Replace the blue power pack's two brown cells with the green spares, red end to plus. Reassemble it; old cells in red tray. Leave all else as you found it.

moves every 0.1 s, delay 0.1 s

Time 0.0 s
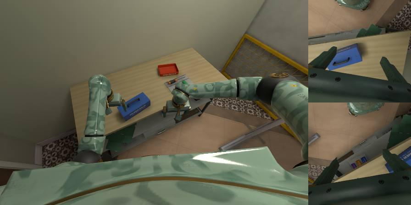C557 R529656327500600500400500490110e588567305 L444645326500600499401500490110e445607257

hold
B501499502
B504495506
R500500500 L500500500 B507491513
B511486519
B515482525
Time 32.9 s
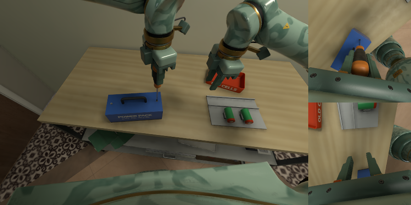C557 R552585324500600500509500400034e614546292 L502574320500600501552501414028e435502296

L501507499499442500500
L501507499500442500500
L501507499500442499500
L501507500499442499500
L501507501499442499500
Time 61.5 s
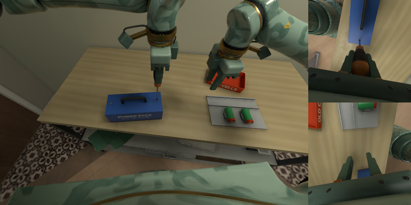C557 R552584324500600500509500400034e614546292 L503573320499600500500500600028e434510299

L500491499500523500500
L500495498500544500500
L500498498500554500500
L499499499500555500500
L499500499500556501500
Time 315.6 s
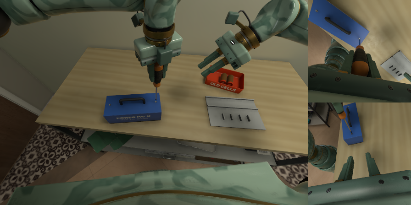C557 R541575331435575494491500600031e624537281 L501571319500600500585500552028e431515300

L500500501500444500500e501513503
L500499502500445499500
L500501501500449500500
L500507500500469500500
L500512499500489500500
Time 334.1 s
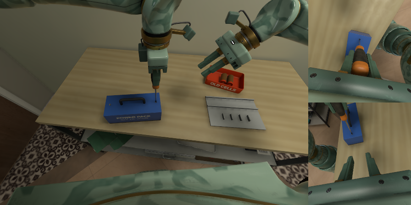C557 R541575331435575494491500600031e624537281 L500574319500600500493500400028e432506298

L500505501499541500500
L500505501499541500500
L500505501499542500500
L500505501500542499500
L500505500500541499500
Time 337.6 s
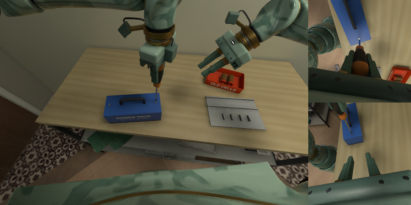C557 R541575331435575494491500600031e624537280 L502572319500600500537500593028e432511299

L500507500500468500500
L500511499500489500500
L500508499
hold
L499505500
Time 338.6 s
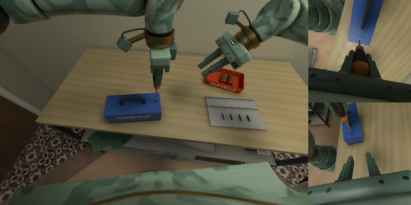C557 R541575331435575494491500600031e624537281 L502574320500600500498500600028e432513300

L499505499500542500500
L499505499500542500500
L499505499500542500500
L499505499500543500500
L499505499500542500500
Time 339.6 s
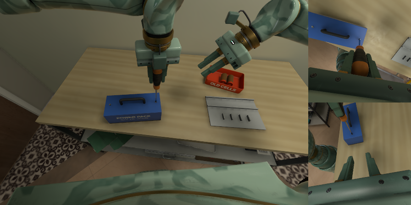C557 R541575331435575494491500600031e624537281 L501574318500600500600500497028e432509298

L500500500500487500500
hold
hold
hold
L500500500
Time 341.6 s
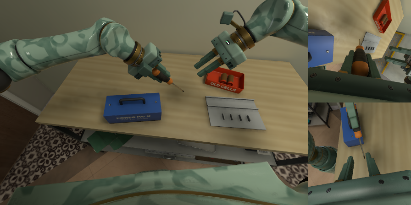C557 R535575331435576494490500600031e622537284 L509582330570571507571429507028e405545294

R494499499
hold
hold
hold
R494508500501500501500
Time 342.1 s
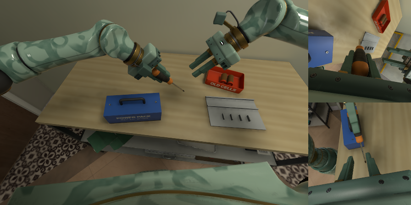C557 R533575331435575494491500600031e621537285 L509582330570571507571429507028e405545294

R487516500501499501500
R480524501
R477528501501499500500
R478527500
R482521499501500501500
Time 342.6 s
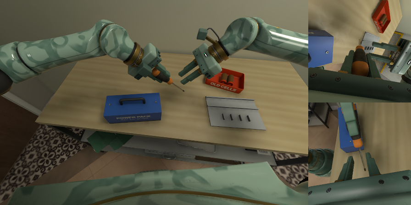C557 R523587331434575493489499599031e616543290 L509582330570571507571430507028e406545294

R484517498
R487514498
R493508499
hold
hold
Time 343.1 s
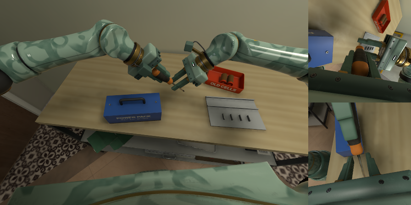C557 R517594331434574494489498599031e613546293 L509582330570571507571430507028e406545294

R501499499501500500470
hold
R500499500
hold
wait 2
L500500499500500500519
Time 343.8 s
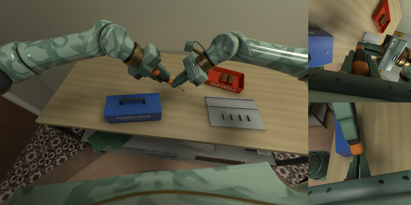C557 R517594331434575494489498599005e613546293 L509582330570571507571429507028e405545294

hold
hold
L500499500
hold
hold
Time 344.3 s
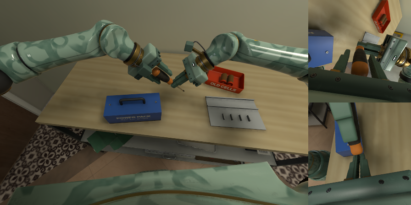C557 R517594331434575494489498599005e613546293 L509582330570571507571429507047e405545294

hold
L495494498
L488487498
L479479498
L474474497
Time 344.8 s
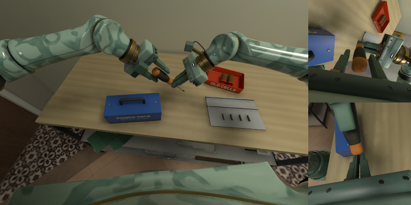C557 R517594331434574494489498599005e613546293 L504577329570571507571429507047e401542292

L473472497
R501500499 L474473496
R507506500 L480480497
R516513501500500498500 L488487498
R532515501499501494500 L495493500
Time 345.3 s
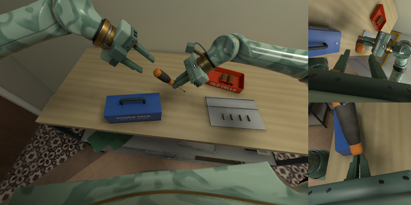C557 R521597331434575494489498599005e614547291 L492565328570571507570429507047e392536287

R546514499499503490500
R555513498499503487500 L500499499
R559513498498503484500e516484483
R560512498498504483500
R560512498499504483500
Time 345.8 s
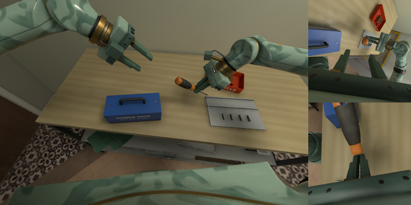C557 R546604331452588496494502600005e622543283 L492564328570571507571429507047e392536287

R561512498500504483500
R560511498500504484500
R560511498500505484500
R560510498500505484500
R558510498500504484500
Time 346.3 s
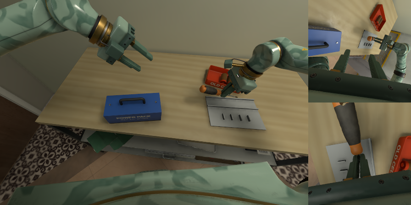C557 R583611330483598499504502600005e630539271 L492564328570571507571429507047e392536287

R552509499501504486500
R539506499501503489500
R525503499500502493500
R512501499500501496500
hold
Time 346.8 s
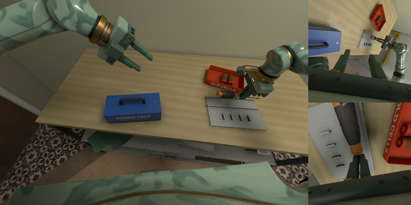C557 R601614330499600500509500600005e631538268 L492564328570571507571429507047e392536287

hold
hold
hold
R499507500
R499515501500500501500
R499521501
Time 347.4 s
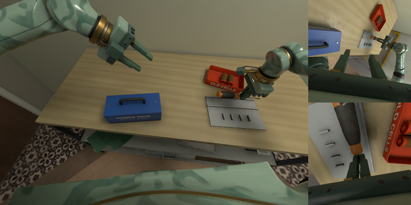C557 R601616330500600500509500600005e631539268 L492564328570571507571429507047e392536287

R498522501501500502500
R498517500
R500511500
R500508500
R500507500
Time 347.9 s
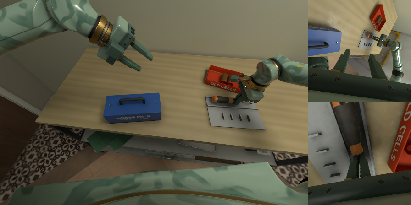C557 R600626330498600500508500600005e630542270 L492564328570571507571430507047e392536287

R500504499
hold
hold
R500501499500500500519
R500500499
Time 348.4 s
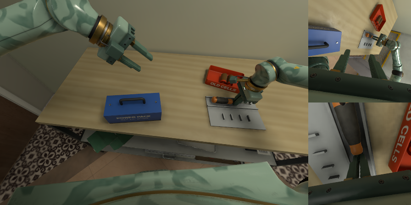C557 R601627331498600500509500600005e630542271 L492564328570571507571429507047e392536287

hold
hold
hold
R500490500
R500477500
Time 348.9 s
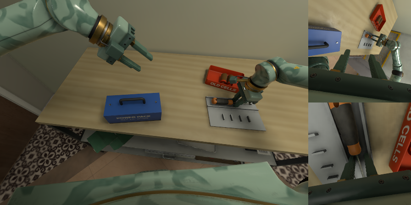C557 R601627330498600500509500600024e630542271 L492564328570571507571429507047e392536287

R500462500
R500452500
R500448500
R500452499
R500462499
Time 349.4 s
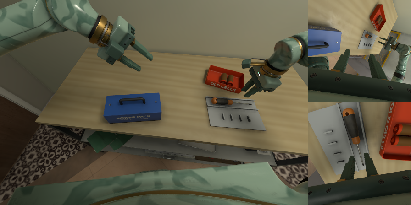C557 R601604330498600501509499600024e632537266 L492564328570571507571429507047e392536287

R499475499
R500488500e500494501
R500496500
hold
hold
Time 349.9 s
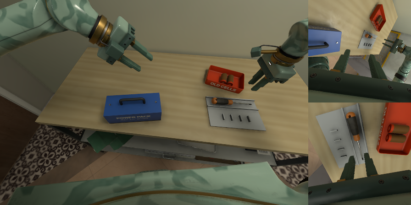C557 R600595330498600501509499600024e633534265 L492564328570571507571429507047e392536287

hold
hold
hold
hold
hold
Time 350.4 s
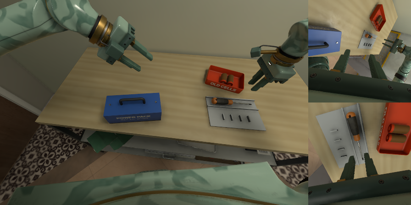C557 R600595330498600501509500600024e633534265 L492564328570571507571429507047e392536287

hold
hold
hold
hold
hold
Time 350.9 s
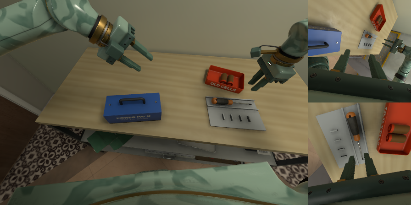C557 R600595330498600501509500600024e633534265 L492564328570571507571429507047e392536287

done
